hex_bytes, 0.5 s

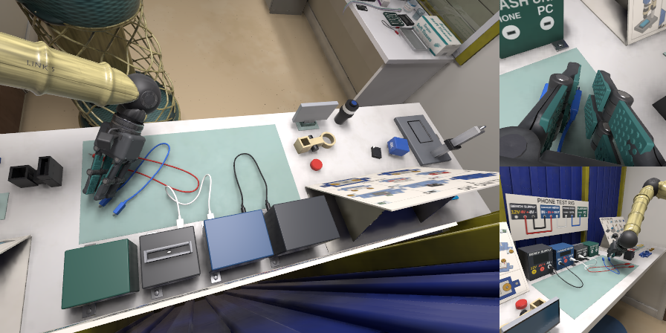R -231 570 202, -33 58 -75, -88 11 47, 18. Base. Camera 1426, 18 88 45, 98 -20 0

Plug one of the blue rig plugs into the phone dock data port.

7BA973803953A78A79D7E800800800
